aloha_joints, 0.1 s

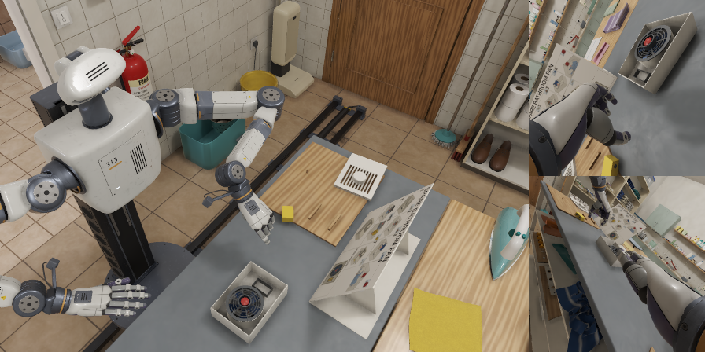R joints 40 111 -80 141 26 8 40, 329 -274 95, 27 28 -92, 66 65 39, 29, tips 55 104 74, 27 143 97, 5 153 102, -17 142 101, -40 123 85. L joints 83 50 -94 129 37 -75 61, 503 148 101, 16 19 -97, -93 37 -8, 43, tips 15 -7 125, 15 -86 125, 6 -43 74, -10 -40 66, -22 -39 59. Torso joints 666. Base. Camera 922 -442 1156, -39 56 -74, 81 58 2
[1.441, 0.872, -1.643, 2.244, 0.650, -1.314, 1.065, 0.44, 0.015, -0.007, 0.125, 0.015, -0.086, 0.125, 0.006, -0.043, 0.074, -0.010, -0.040, 0.066, -0.022, -0.039, 0.059, 0.689, 1.937, -1.392, 2.459, 0.460, 0.139, 0.691, 0.30, 0.055, 0.104, 0.074, 0.027, 0.143, 0.097, 0.005, 0.153, 0.102, -0.017, 0.142, 0.101, -0.040, 0.123, 0.085, 0.666, 0.000, 0.000, 0.000]

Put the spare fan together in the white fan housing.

[1.454, 0.950, -1.704, 2.313, 0.566, -1.285, 0.944, 0.44, 0.015, -0.007, 0.125, 0.015, -0.086, 0.125, 0.006, -0.043, 0.074, -0.010, -0.040, 0.065, -0.021, -0.039, 0.059, 0.693, 1.933, -1.398, 2.457, 0.461, 0.137, 0.687, 0.31, 0.056, 0.104, 0.074, 0.027, 0.143, 0.097, 0.005, 0.153, 0.101, -0.018, 0.145, 0.097, -0.041, 0.124, 0.084, 0.667, 0.000, 0.000, 0.000]
